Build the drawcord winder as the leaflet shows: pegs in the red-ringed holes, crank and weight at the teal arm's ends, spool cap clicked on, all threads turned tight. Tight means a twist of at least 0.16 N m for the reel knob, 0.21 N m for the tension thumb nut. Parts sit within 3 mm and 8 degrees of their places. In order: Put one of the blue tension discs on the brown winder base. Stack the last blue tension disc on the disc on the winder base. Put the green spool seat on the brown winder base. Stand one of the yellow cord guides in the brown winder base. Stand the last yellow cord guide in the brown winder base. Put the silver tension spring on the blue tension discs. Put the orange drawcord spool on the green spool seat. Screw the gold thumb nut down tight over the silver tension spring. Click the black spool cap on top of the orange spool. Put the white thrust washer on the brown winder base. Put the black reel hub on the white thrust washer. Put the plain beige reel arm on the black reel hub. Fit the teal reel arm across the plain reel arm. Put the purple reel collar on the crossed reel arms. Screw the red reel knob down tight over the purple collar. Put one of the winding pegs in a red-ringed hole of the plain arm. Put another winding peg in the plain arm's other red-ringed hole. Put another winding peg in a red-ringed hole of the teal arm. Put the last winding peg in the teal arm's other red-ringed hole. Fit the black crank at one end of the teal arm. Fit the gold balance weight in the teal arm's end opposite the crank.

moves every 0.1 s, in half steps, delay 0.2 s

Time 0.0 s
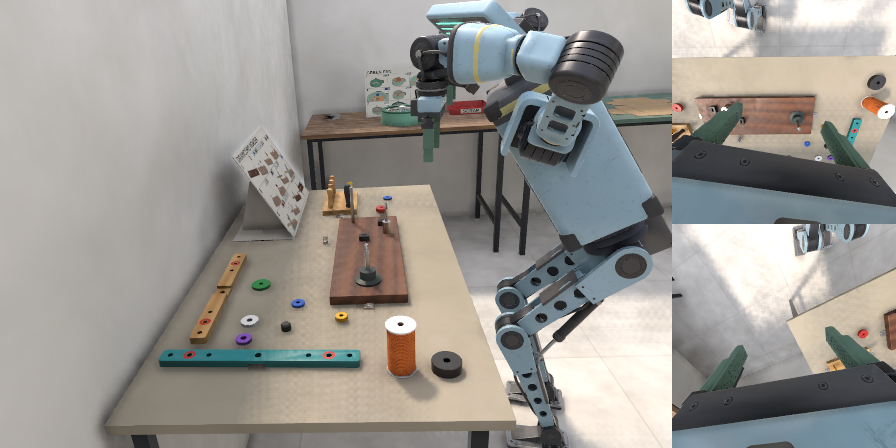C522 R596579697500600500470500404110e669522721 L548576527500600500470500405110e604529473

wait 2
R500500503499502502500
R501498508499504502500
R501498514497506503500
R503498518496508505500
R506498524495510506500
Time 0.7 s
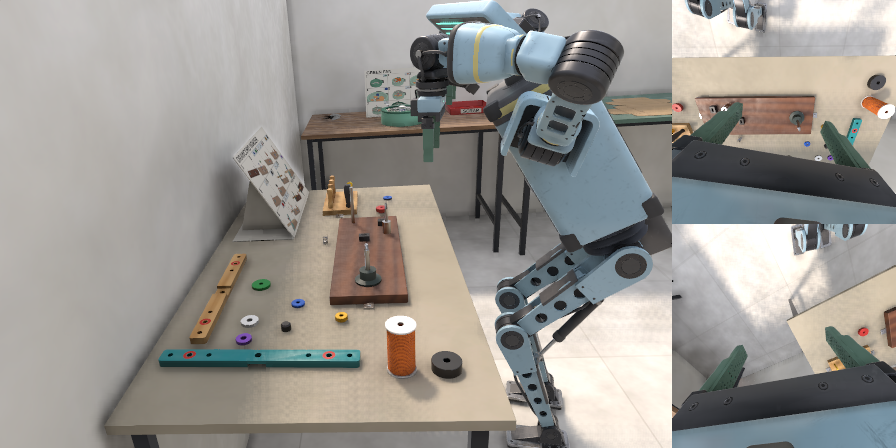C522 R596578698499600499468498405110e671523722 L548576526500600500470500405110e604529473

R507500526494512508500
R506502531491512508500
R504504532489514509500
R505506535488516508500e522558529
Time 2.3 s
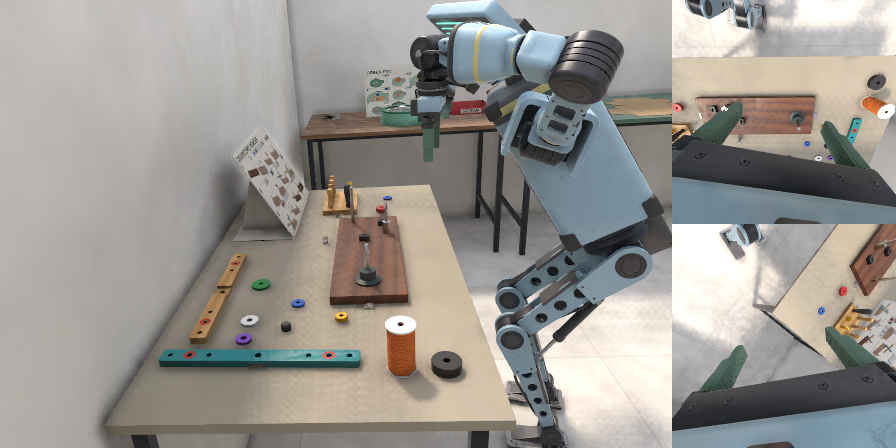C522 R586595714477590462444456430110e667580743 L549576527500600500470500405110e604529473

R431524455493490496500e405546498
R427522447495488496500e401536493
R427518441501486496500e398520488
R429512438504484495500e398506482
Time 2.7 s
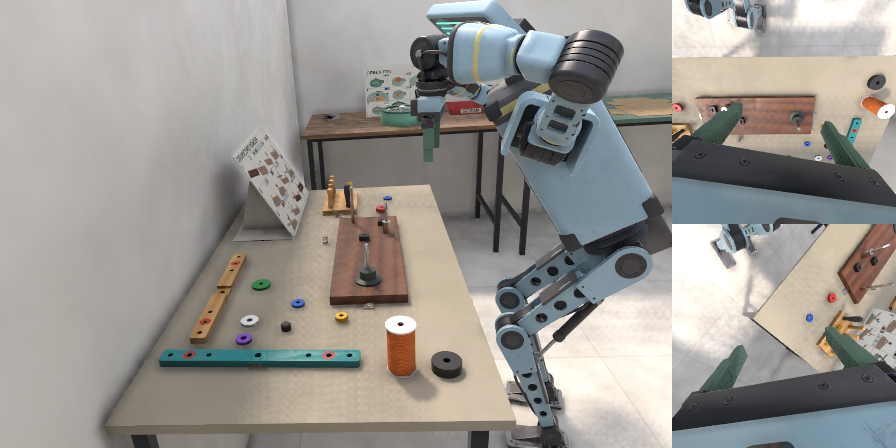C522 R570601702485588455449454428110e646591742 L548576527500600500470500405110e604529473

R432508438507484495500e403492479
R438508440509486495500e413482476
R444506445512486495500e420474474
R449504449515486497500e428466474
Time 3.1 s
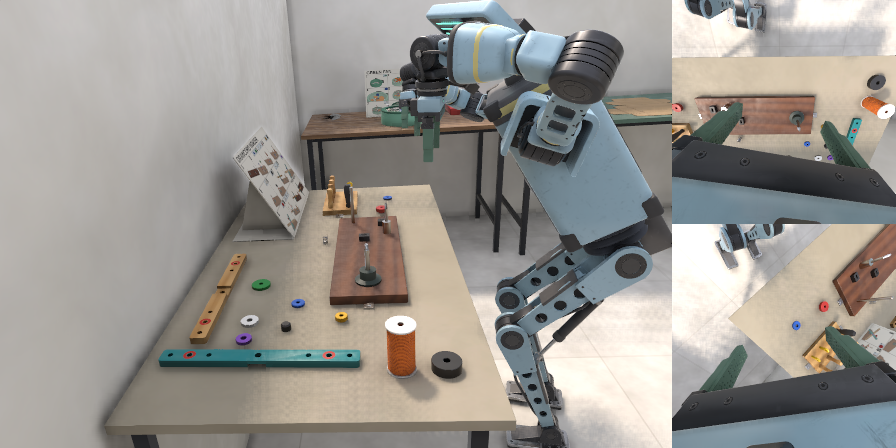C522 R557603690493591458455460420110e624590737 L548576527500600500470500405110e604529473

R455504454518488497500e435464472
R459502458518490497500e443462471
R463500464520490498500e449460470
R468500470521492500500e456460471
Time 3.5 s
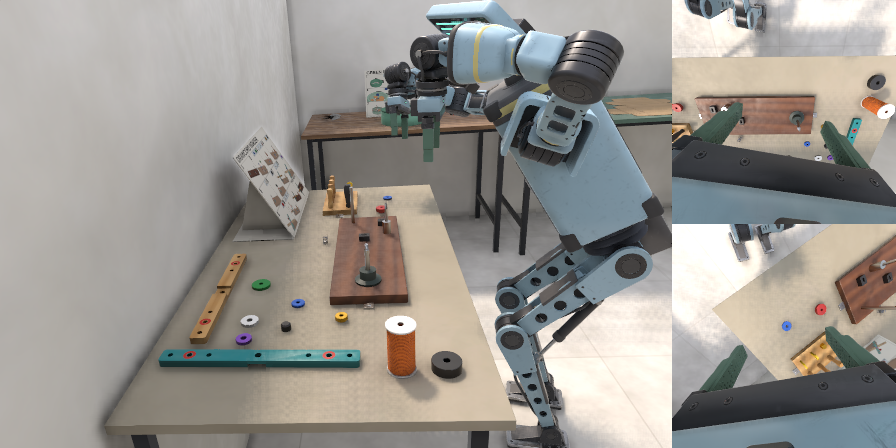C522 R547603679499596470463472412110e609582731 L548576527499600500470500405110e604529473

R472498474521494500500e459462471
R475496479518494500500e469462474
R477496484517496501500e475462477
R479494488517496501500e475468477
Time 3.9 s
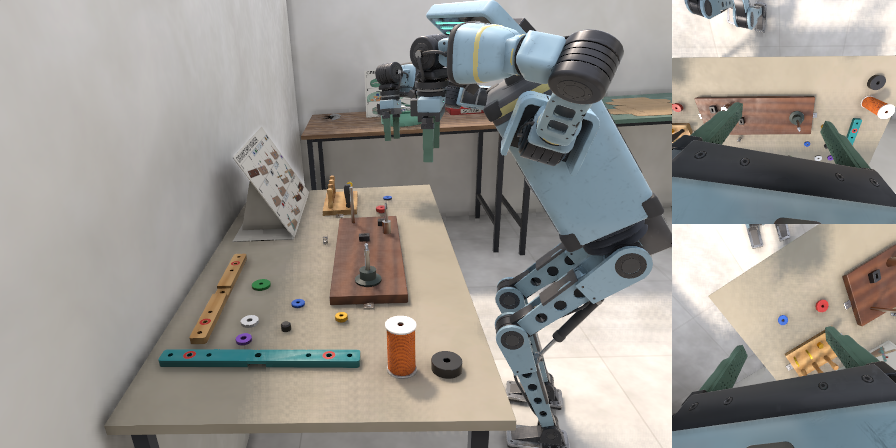C522 R540603673501599486468487406110e600574724 L548576526500600500470500405110e604529473

R485500490514498499500e481476479
R490494494510498501500e487476487
R490494497509498502500
R496504499507500501500
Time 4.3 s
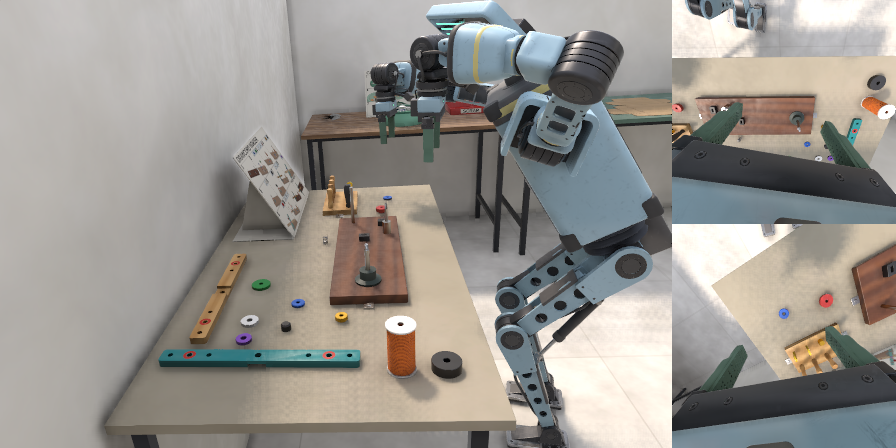C522 R537602671500600497470497405110e596567719 L548576526499600500470500405110e604529473

R496494499
hold
R500500500
hold
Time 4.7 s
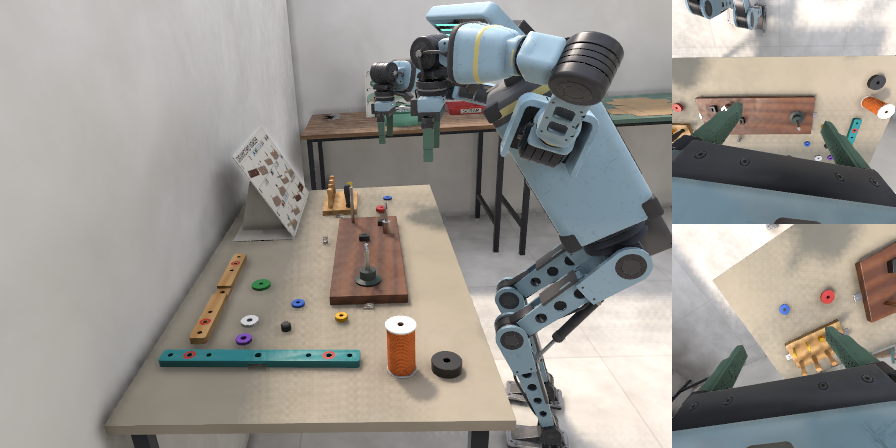C522 R536602671500600500470500405110e595566718 L548576527500600500470500405110e604530474

hold
R500524500500500500460 L488520514
R500552500501500498460 L476544529
R500584503501500498460 L460566545
R500604503500500500469 L451582555
R500614503500500500500e506548508 L450588560e422478549
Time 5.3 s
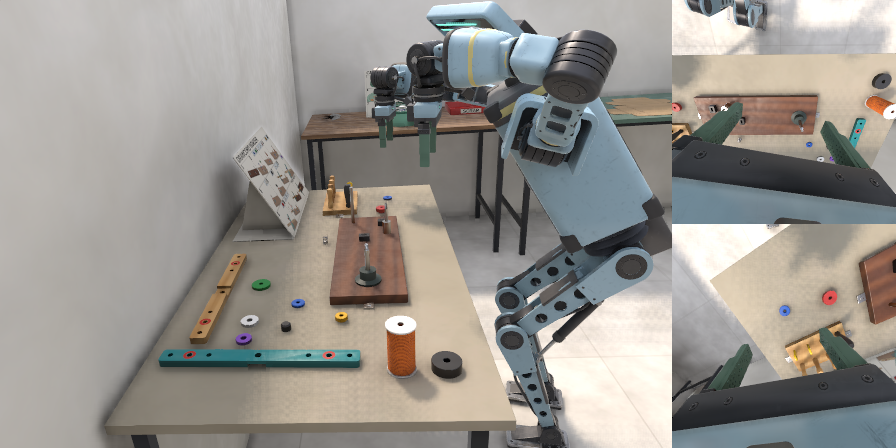C522 R536609671500600500470500405080e595572719 L545582531500600500470500405110e597527477

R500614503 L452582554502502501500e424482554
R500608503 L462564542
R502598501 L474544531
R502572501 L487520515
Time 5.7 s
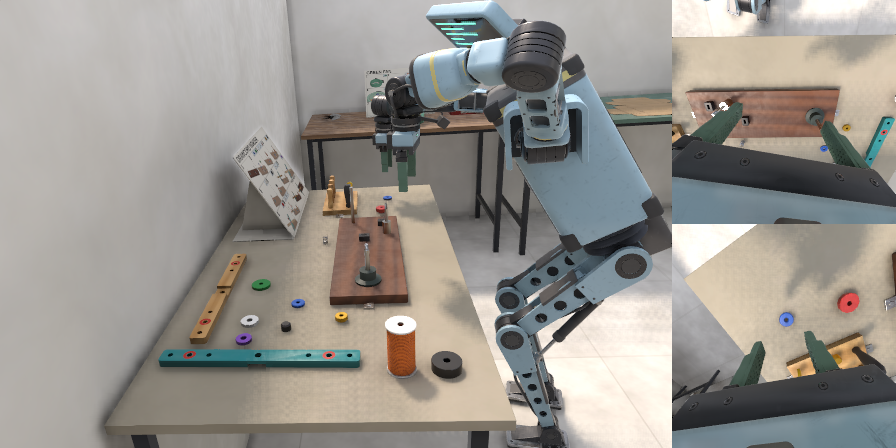C522 R536635671501600500470501405056e597583721 L534601543500600500469500405110e580524488

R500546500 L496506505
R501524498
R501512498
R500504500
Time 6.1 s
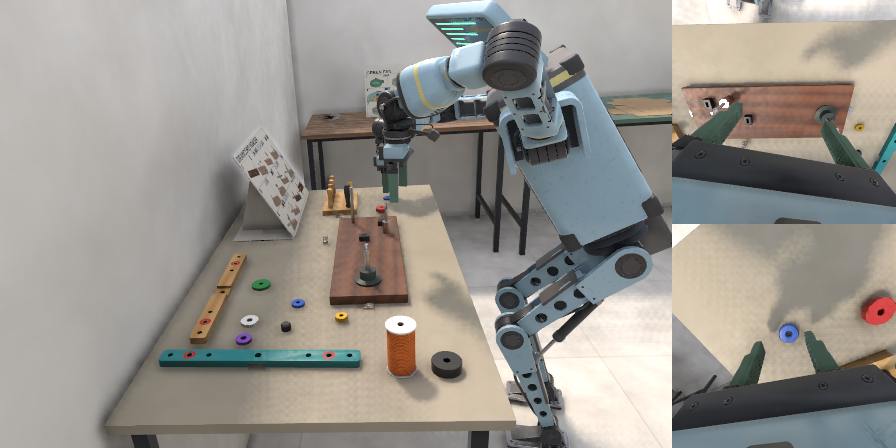C522 R536649671500600500470500405056e597588720 L531605546500600500469500405110e578524490

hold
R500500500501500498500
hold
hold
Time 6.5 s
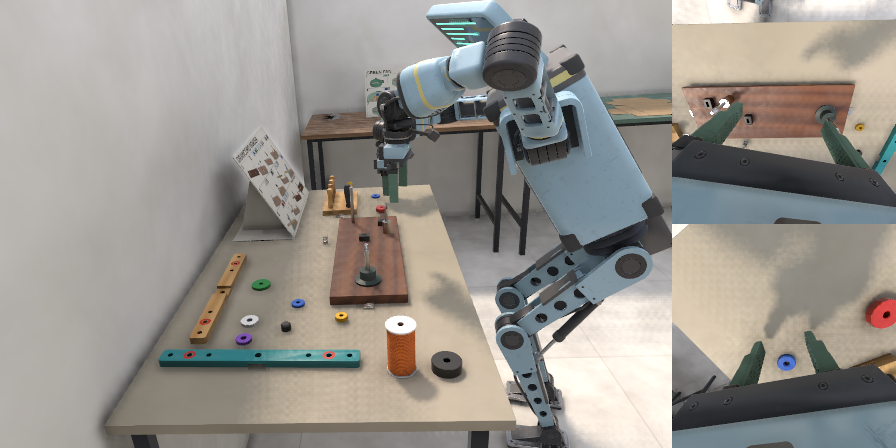C522 R536650671500600500470500405056e597589720 L531605546500600501469500405110e578524490

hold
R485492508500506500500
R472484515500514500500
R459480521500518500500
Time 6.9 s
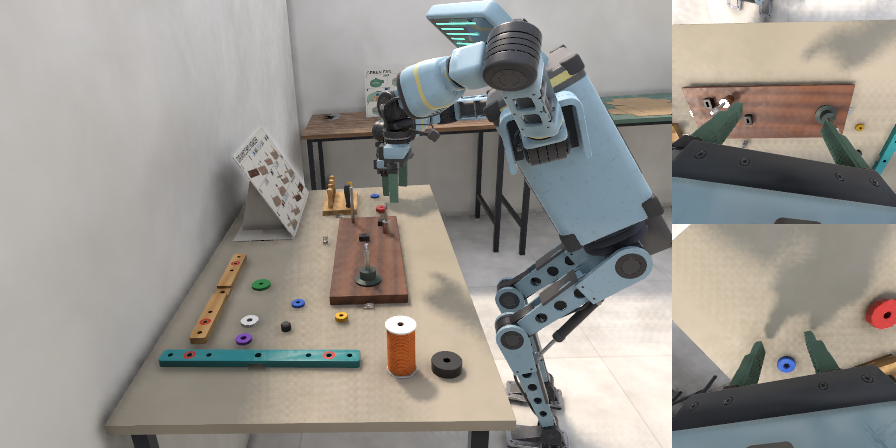C522 R536650671501600501470501405056e596588719 L531605546500600501469500405110e578524490

R457484524500520500500
R466496519500516500500
R477508512502510501500
R488516505502506501500
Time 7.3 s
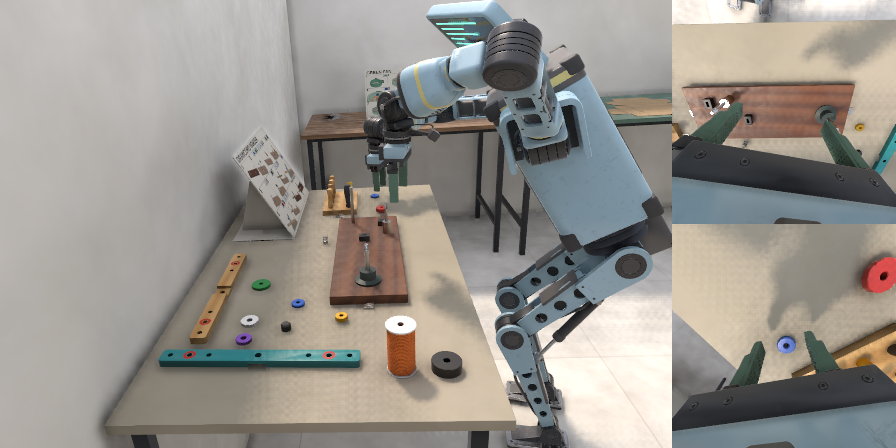C522 R527646676501600500457501410056e593587716 L531605546500600501469500405110e578524490

R496518502
R500516500
R500510500
R500504500
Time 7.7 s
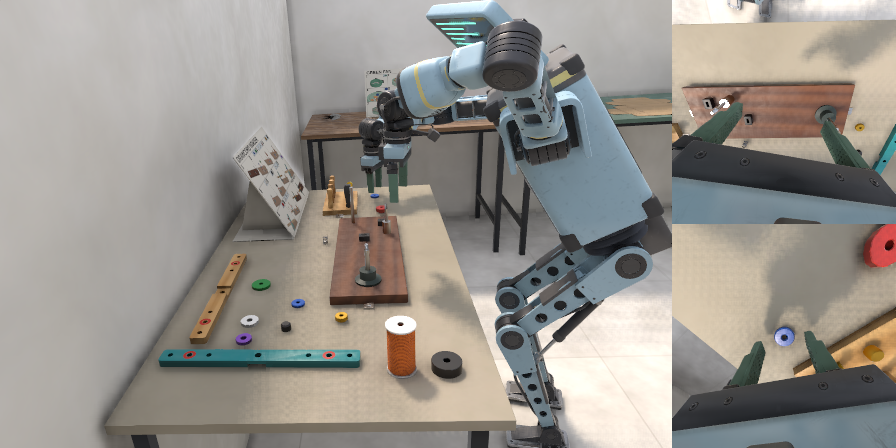C522 R525649677501600501454501411056e592589715 L531605546500600501469500405110e578524490

R500502500
hold
hold
hold
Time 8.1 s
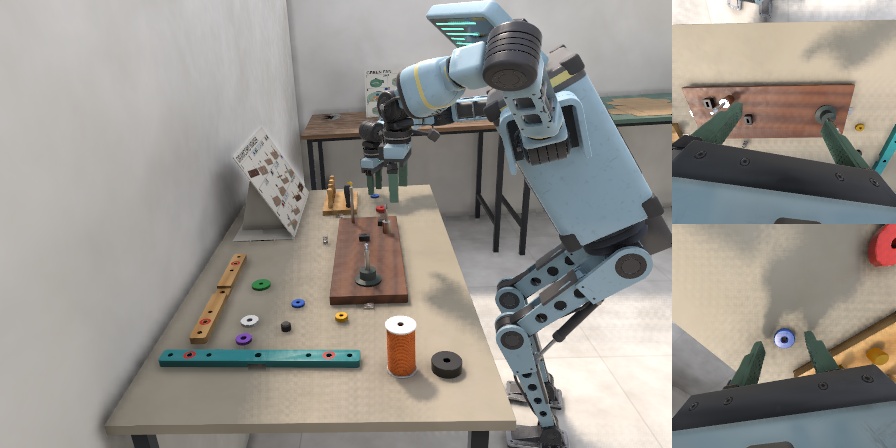C522 R525650677501600501454501411056e592589715 L531605546500600501469500405110e578524490

R499516502
R497530500
R497524500
R500508500
hold
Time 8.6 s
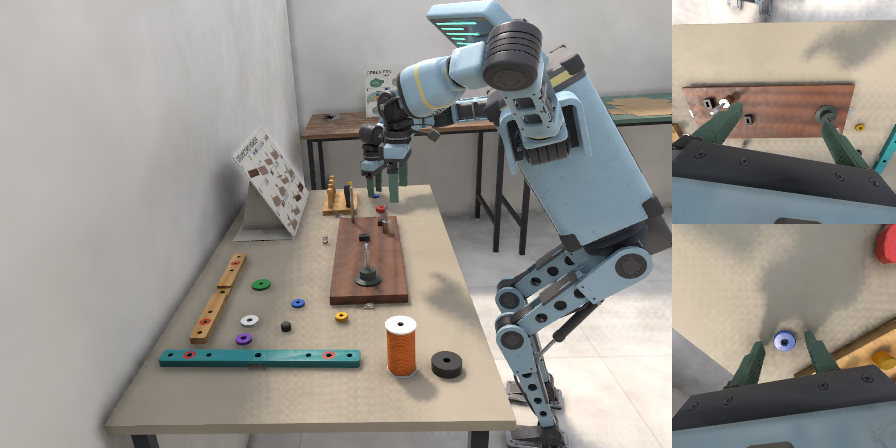C522 R525654677501600501454501411056e592591714 L531605546500600501469500405110e578524490

hold
R500500500500500500460
R500500500500500500460
R500500500500500500460
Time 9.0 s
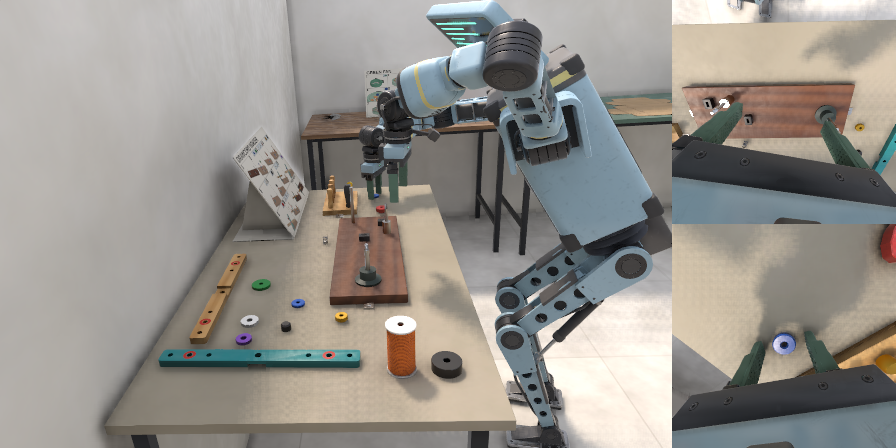C522 R525655677501600501454501411056e592591714 L531605546500600501469500405110e578524490

R500500500500500500464
hold
hold
R500496500
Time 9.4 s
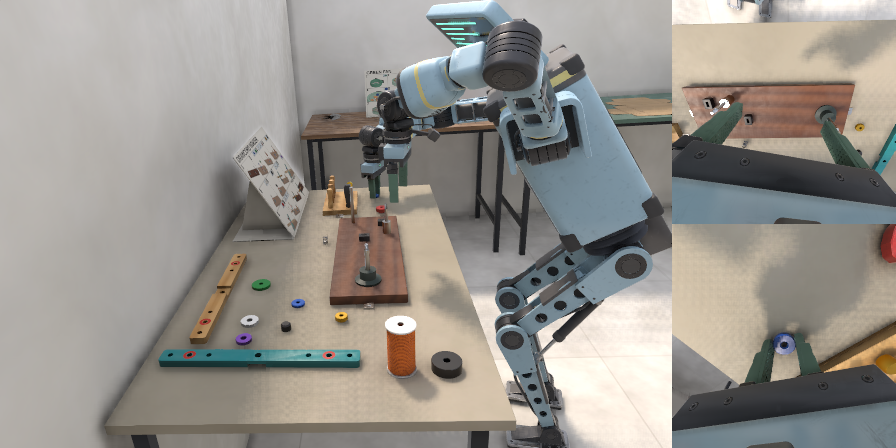C522 R525655677501600501454501411030e592591714 L531605546500600501469500405110e578524490

R501476496
R506456487
R520440464
R532432440
R539436423
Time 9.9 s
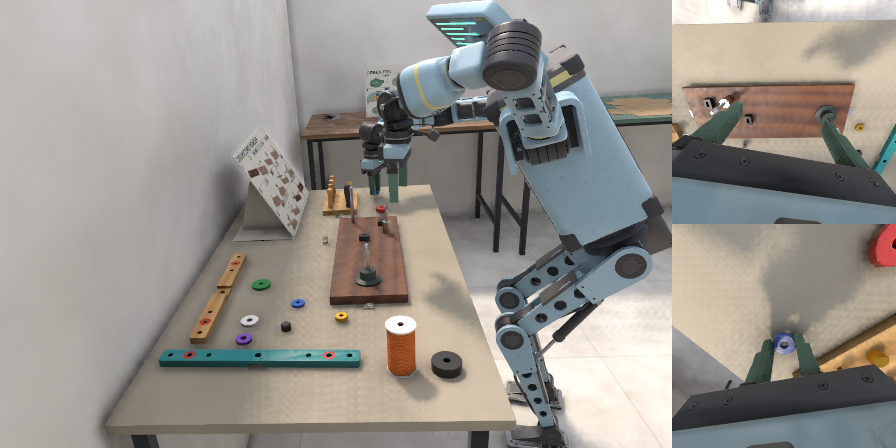C522 R526648675501600501454501411030e592587715 L531605546500600501469500405110e578524490

R544442414
R546448411
R547454409498498499500e476474472
R547458406
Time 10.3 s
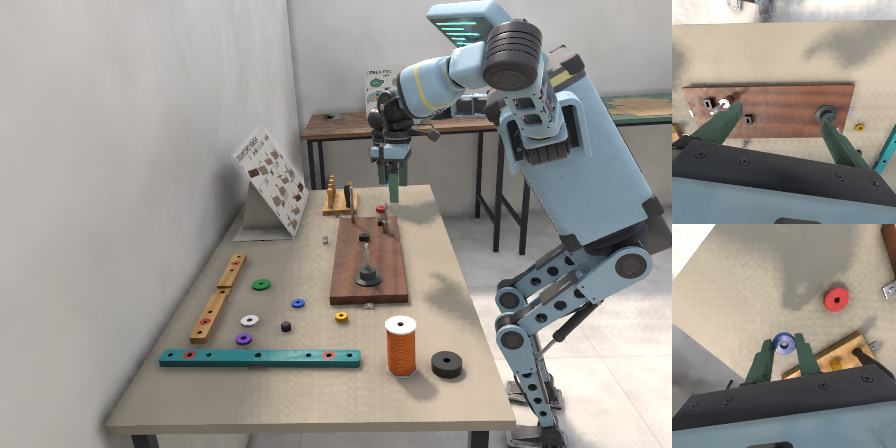C522 R535634658500600501454501411030e589582712 L531605546500600501469500405110e578524490

R548460405
R548462405
R548464405
R546468411
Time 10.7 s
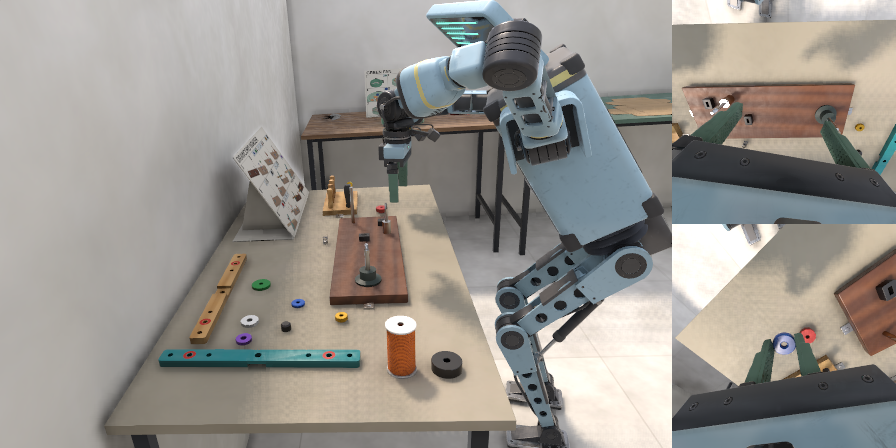C522 R547625637500600501454501411030e583577704 L531605546500600500469500405110e578524490

R541472420
R533480439
R522486458
R510494479
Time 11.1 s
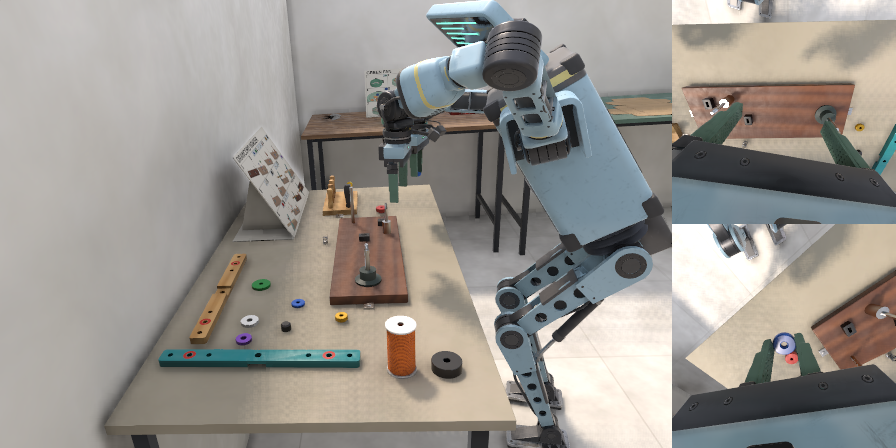C522 R557618619500600501454501411030e577573692 L531605546500600500469500405110e578524490

R502498494
hold
hold
B504502505
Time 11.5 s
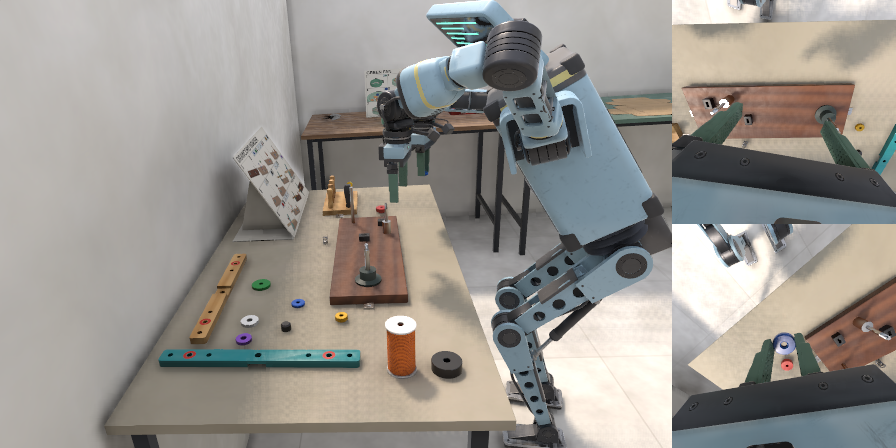C522 R559617615500600500454501411030e577573690 L531605546500600501469500405110e578524490

B515507518
R498502499501500498500 B528513534
B540519548
B546523555
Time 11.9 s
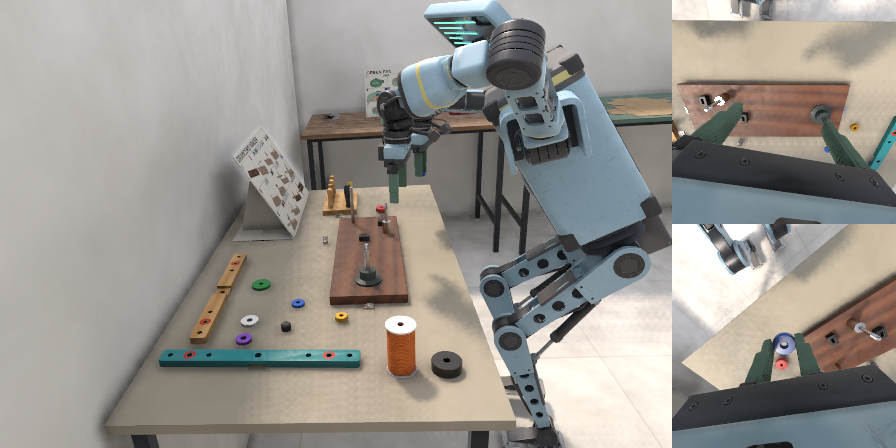C522 R552616609500600500459500409030e565573685 L528604539499600500475500403110e577524485

B545523555
B538519546
R503498500 B526512532
B511505515
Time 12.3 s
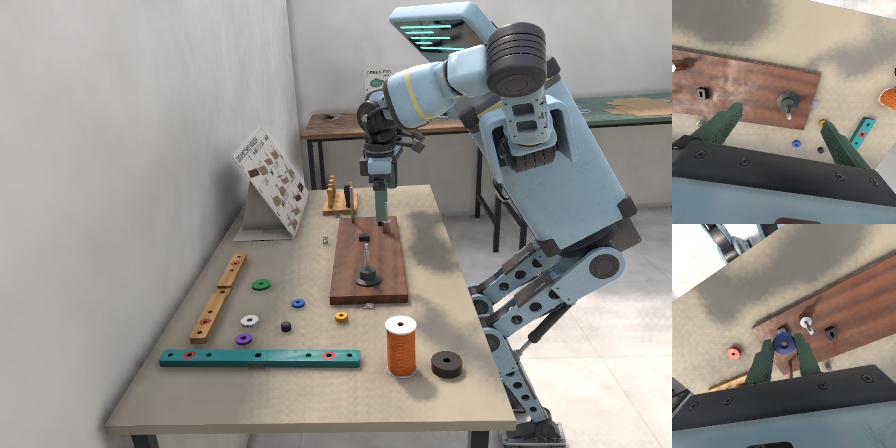C522 R529617588501600501474502403030e530573665 L516605514500600501490501400110e574524470

hold
hold
hold
hold
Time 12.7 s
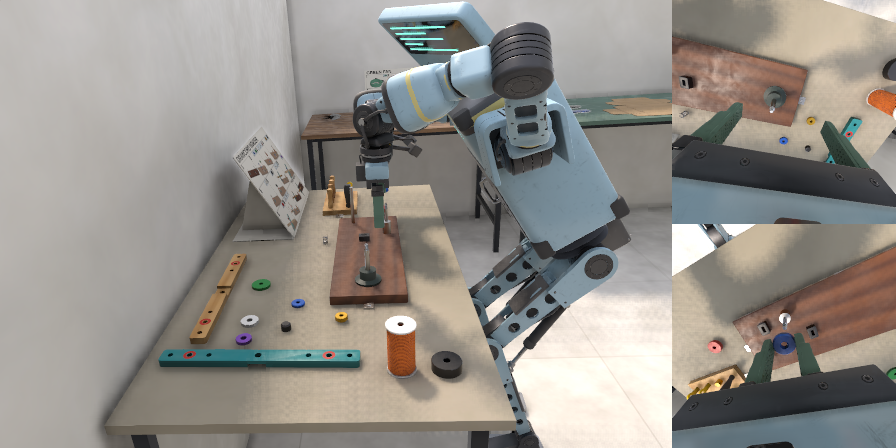C522 R527617585500600501477501403030e526573662 L516604511499600500493500400110e574524467

hold
hold
hold
R501514498
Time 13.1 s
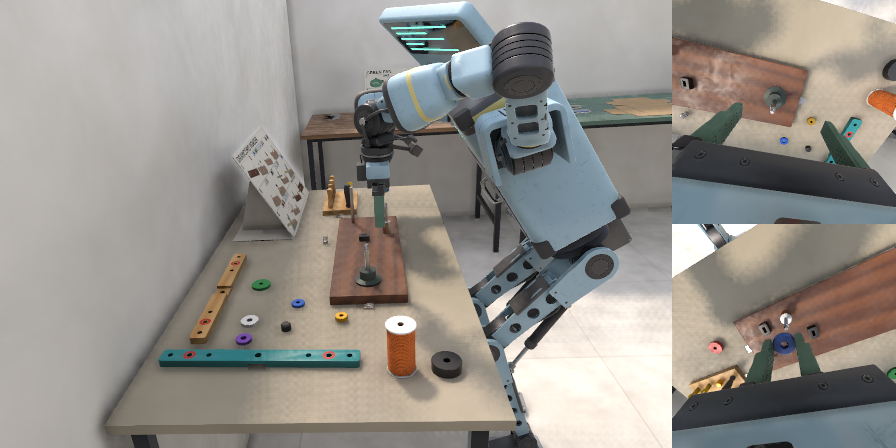C522 R526617585501600501477501403030e526573662 L516605511499600500493500400110e575524468

R501528498
R501530498
R500526500
R500518500
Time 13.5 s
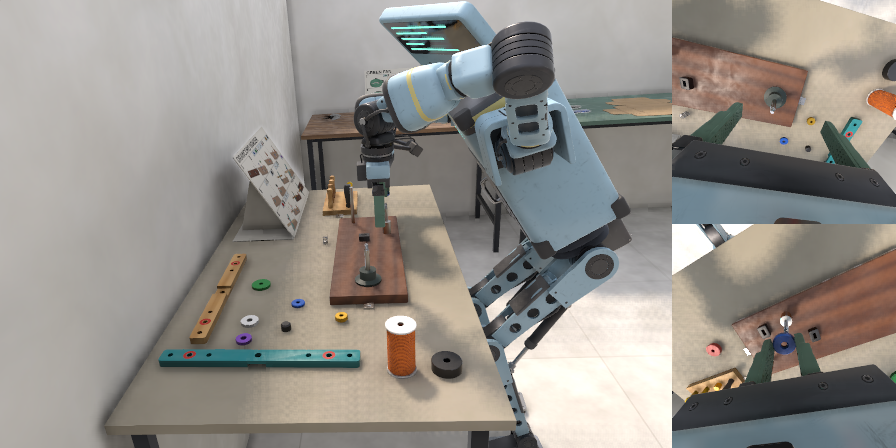C522 R527621584501600501477501403030e525575662 L516605511499600500493500400110e574524468

R500510500
hold
R500502500
hold
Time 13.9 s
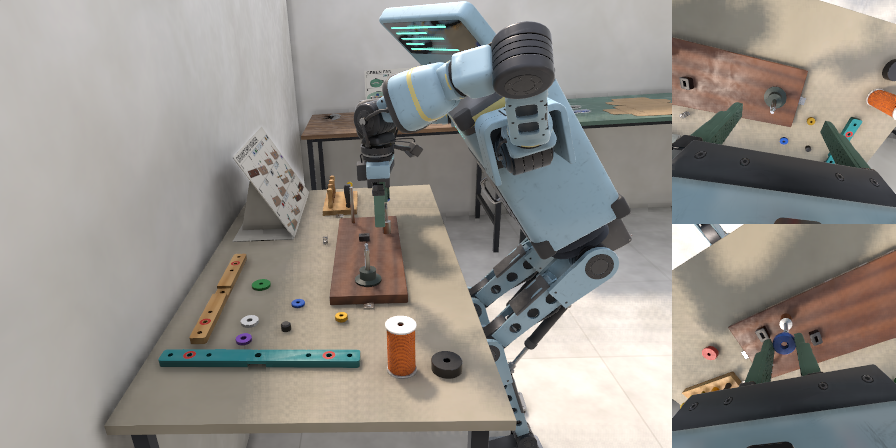C522 R527624584501600501477501403030e525577662 L516605511499600500493500400110e574524468

hold
hold
R501500496
R502502494
R502502494
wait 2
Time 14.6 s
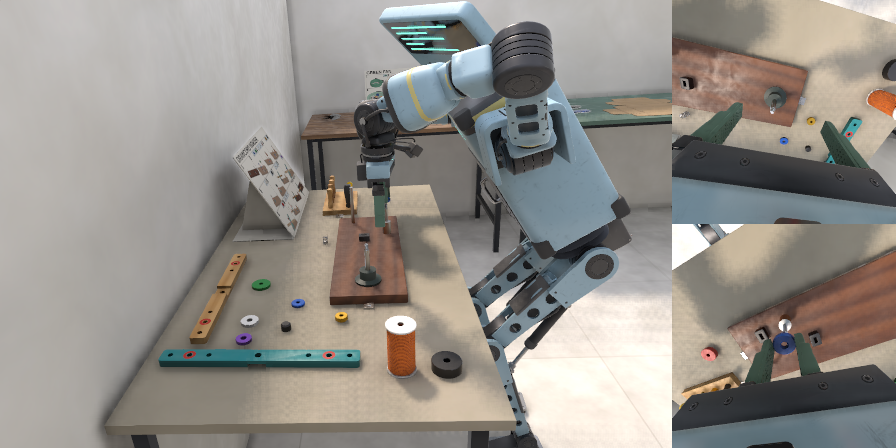C522 R527624584501600501477501403030e525577661 L516605511499600500493500400110e574524468

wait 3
R501502498
R501506498
R500510500
R500510500
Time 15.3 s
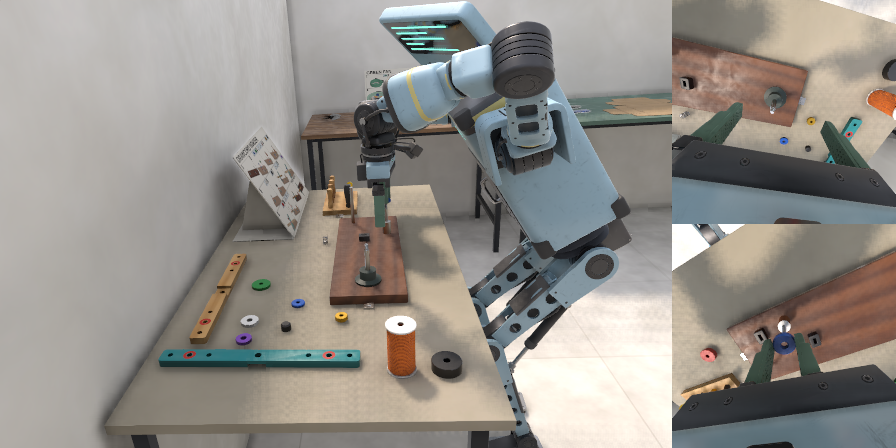C522 R527625583501600501477501403030e525577661 L516605511499600500493500400110e574524468

R500510500
R500508500
R500508500
hold
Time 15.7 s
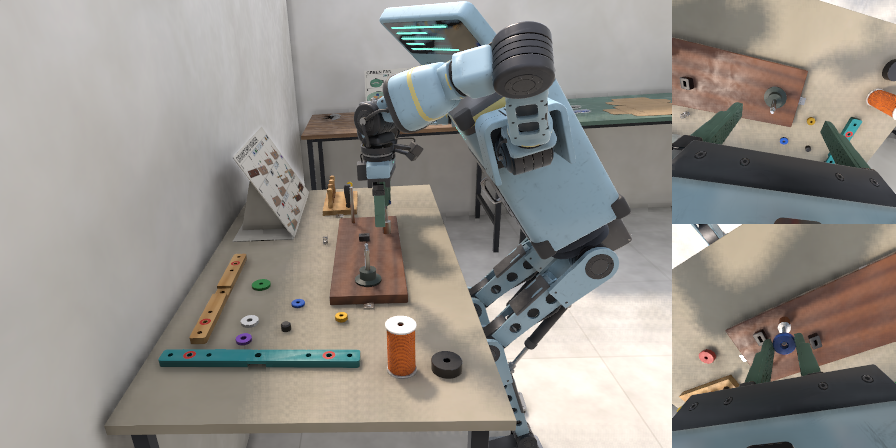C522 R527627583501600501477501403030e525579661 L516605511499600500493500400110e574524468

hold
R500518500
R499536502
R499544502
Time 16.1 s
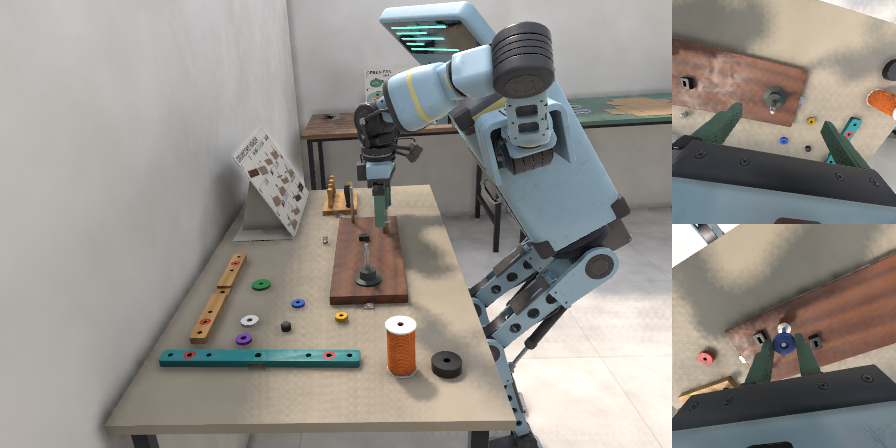C522 R527629583501600501477501403030e525580661 L516605511499600500493500400110e574524468

R500544500
R500538500
R500528500
R500516500
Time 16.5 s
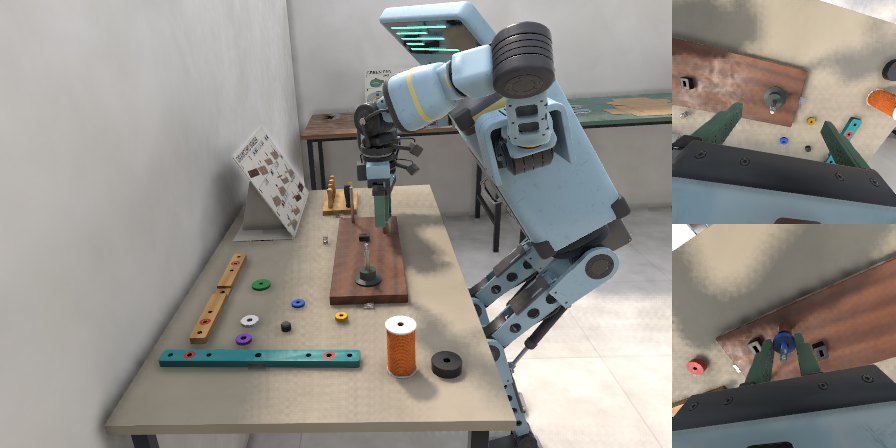C522 R527638583501600501477501403030e526585661 L516605511499600500493500400110e574524468

hold
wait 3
L500500497
L499498492500498500500
L502494486502494501500
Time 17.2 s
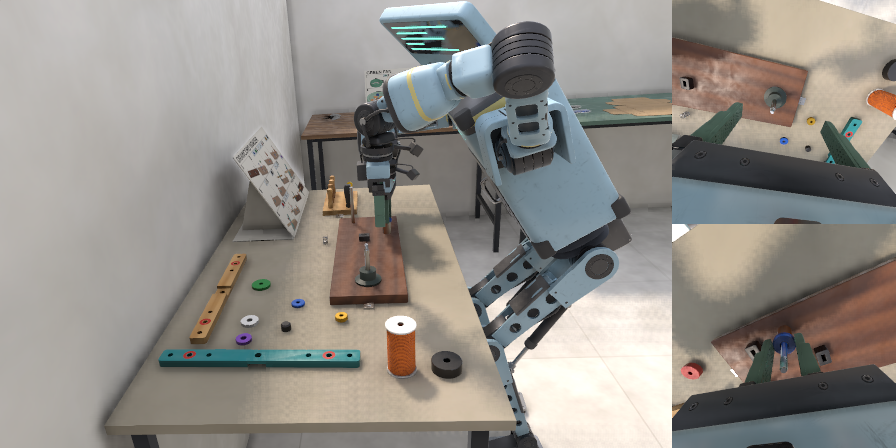C522 R527639583501600501477501403030e526586661 L516605511499600500493500400110e575524467

L503494481500492503500
L504492477500492503500
L505492473502492501500
L506492468502490501500
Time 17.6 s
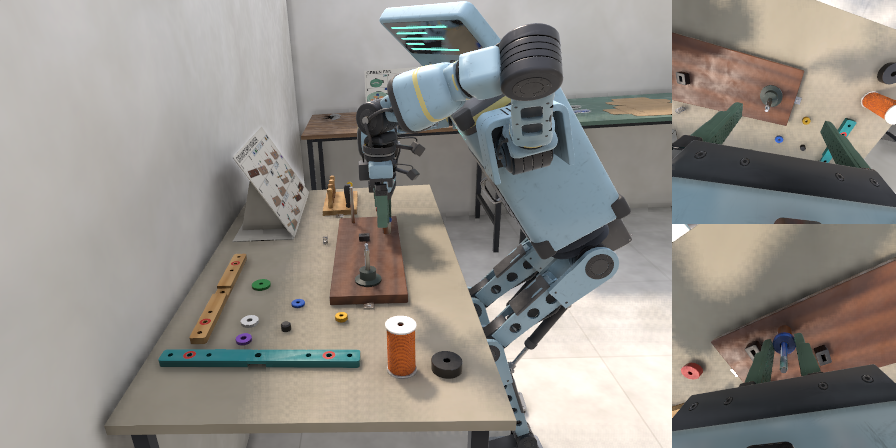C522 R527639583501600501477501403030e526586661 L517603507498600501498501400110e578525465

L507492464503488503500
L510492464503486503500
L512494463503486503500
L512496463506486502500
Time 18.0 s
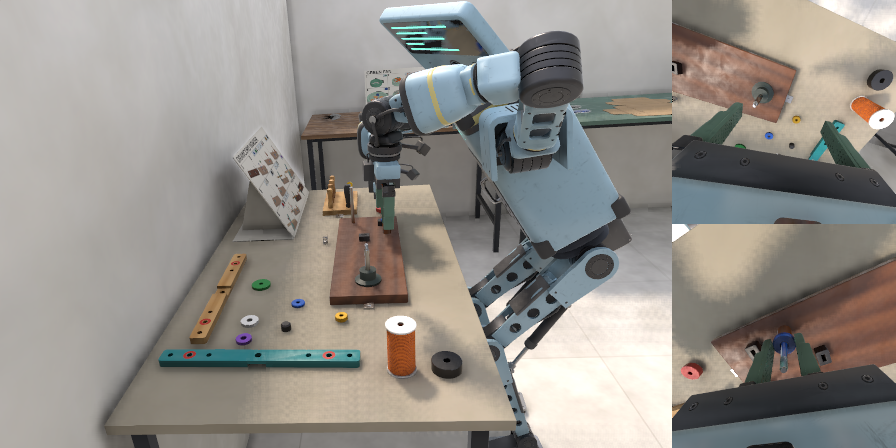C522 R527639583501600501477501403030e526586661 L519601499496600503507503400110e585529460

L515498463506486502500
L515502466507486501500e534538471
L514506470508488499500e530546470
L515508473508490499500e527548473
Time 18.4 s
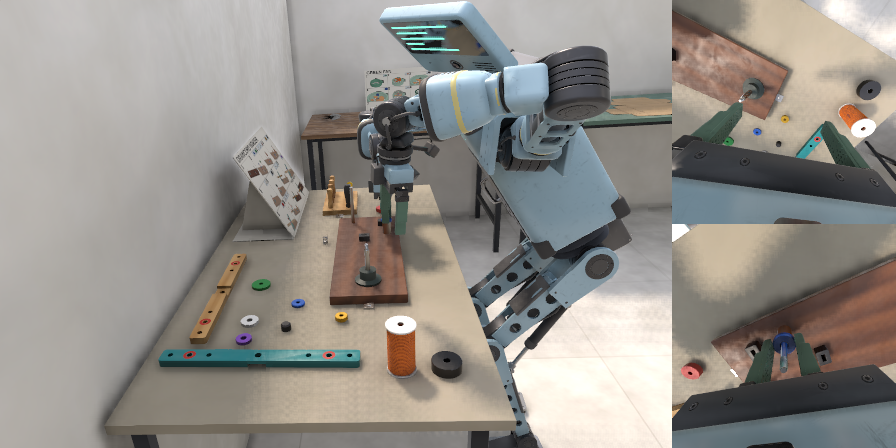C522 R527639583500600501477501403030e526586661 L522601491493599508518509402110e594536454

L515512479508490499500e523550475
L513514485510490498500e518554476
L511518491510494498500e514558478
L508520496510496498500e507560480
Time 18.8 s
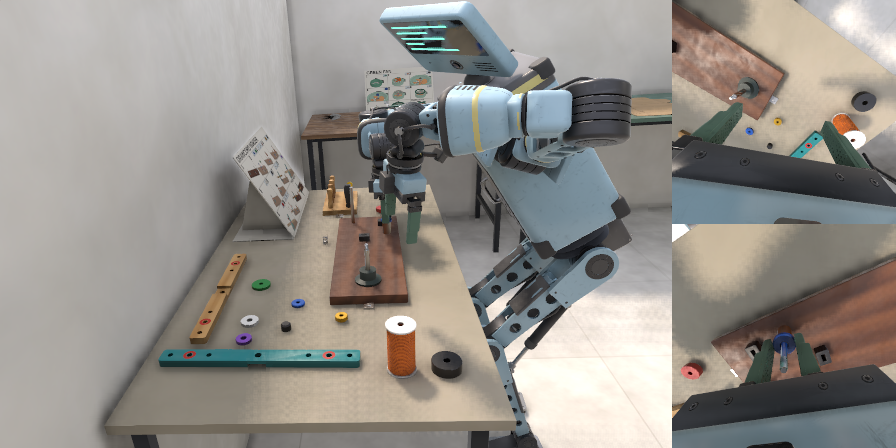C522 R527639583501600501477501403030e526586661 L525603487493599515525516405110e600547448

L505520504510498498500e500560482
L502520510508500496500e492558485
L500520516508502496500e482556490
L496518520505504497500e475556492
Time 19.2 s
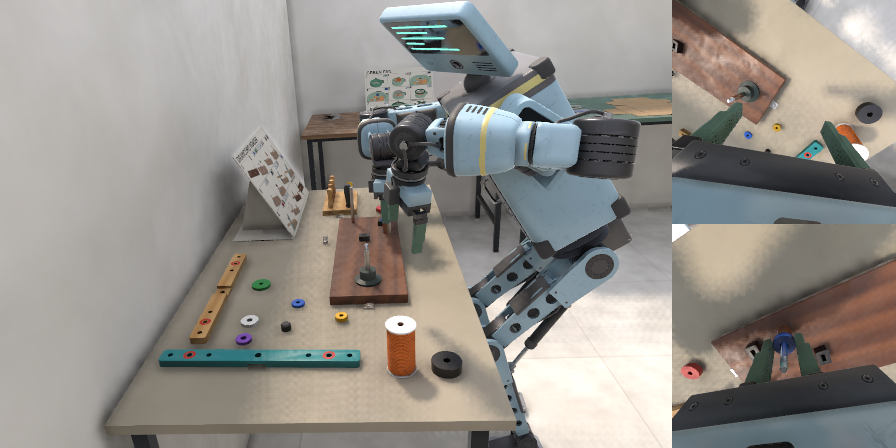C522 R527639583501600501477501403030e526586661 L527607487494597522527523407110e600560444

L492514525505508497500e468554494
L491512529504510498500e466546497
L490510531503510497500
L489506532500510497500
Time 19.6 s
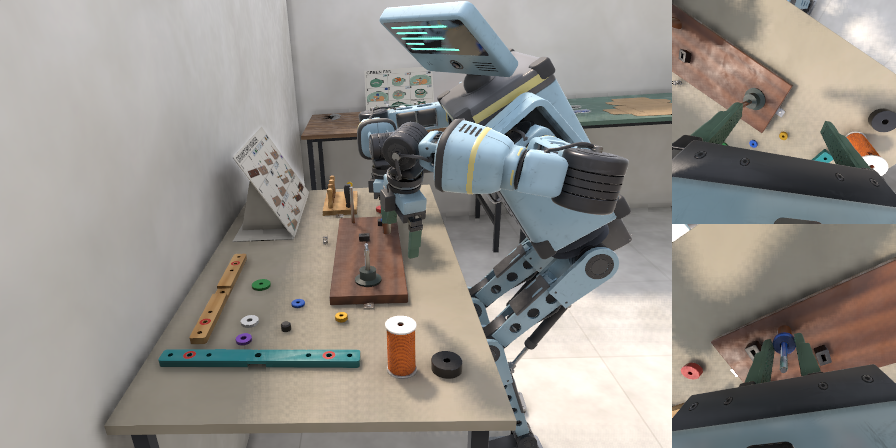C522 R527639583501600501477501403030e526586661 L525611492498596527523526406110e594571443

L486504532497512497500
Re500504500 L486500532496512499500e453520510
L486496530494512500500e455510510
L486492530492514501500e451504511
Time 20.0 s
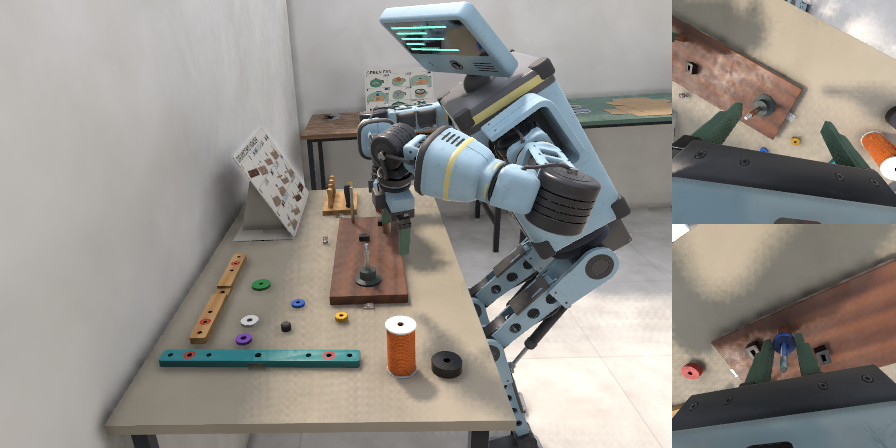C522 R527639583501600501477501403030e526586661 L523612499502597525515525404110e584578444

L486494530490514499500e450498513
L485492524490512502500e457494514
L488488521489510504500e463492513
L490488518487508503500e462490515
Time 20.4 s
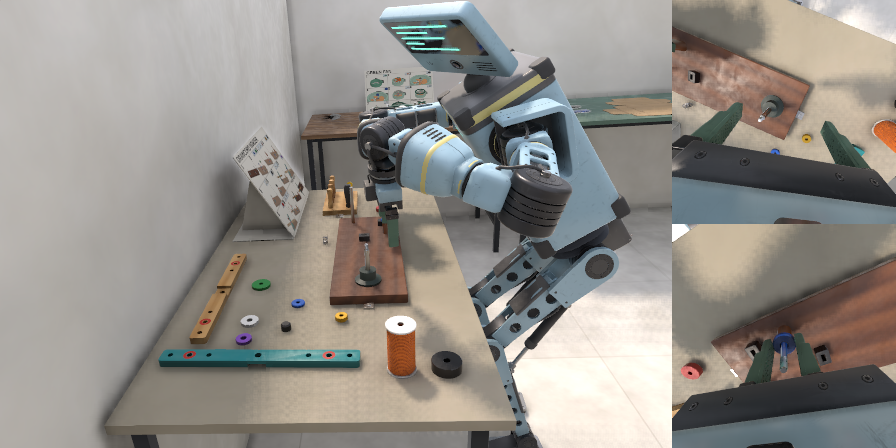C522 R527639583501600501477501403030e526586661 L519610505503598518505518402110e573578447

Re500496500 L490488515489508501500e466488513
L490488515490508502500e471486512
L491488511490506502500e474484512
L492490509490506502500e478488510
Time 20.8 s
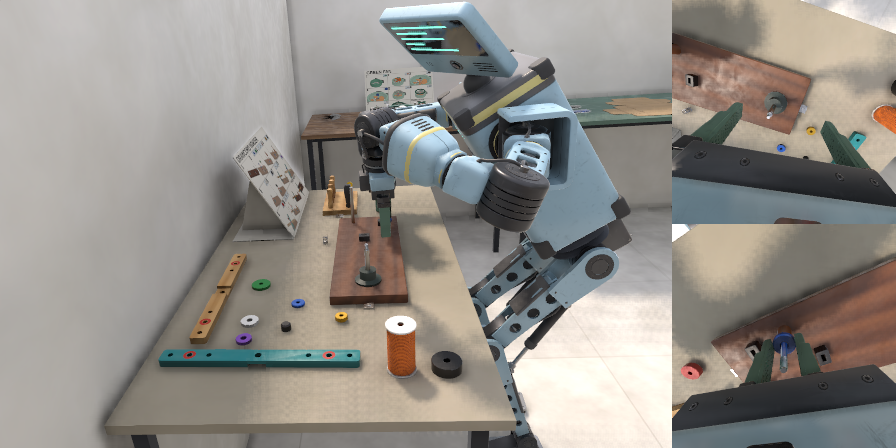C522 R527639583501600501477501403030e526585661 L517607509502600509499509400110e566575450

L494490508492504504500e482488509
L495492506493504502500e486488507
L496494505494504500500e488492505
L496496502496502502500
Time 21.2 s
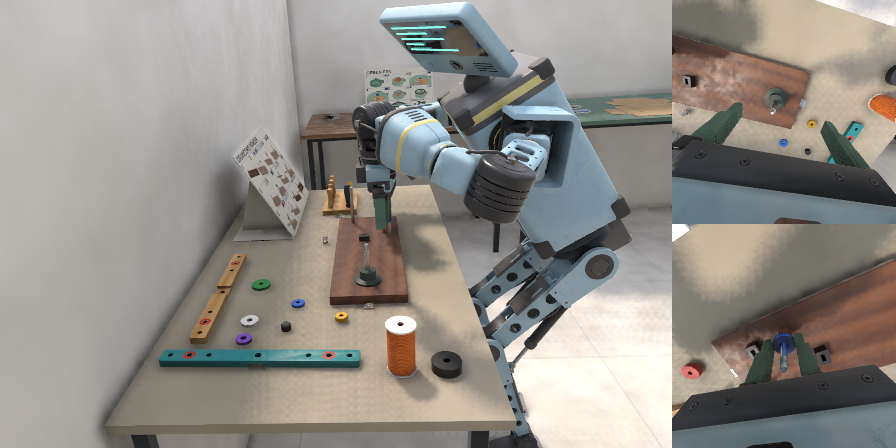C522 R527639583500600501477501403030e526585661 L516605510501600502495502400110e562572452

hold
L500498500
hold
hold
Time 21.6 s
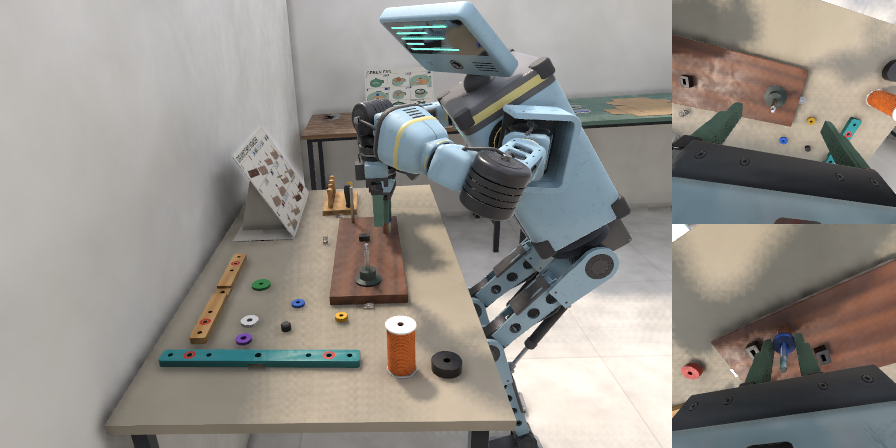C522 R527639583501600501477501403030e526585661 L515604511500600500494500400110e561572453

hold
R500500500
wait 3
R500500500500500500516 L500500500500500500460
L500500500500500500460
L500500500500500500460
L500500500500500500460
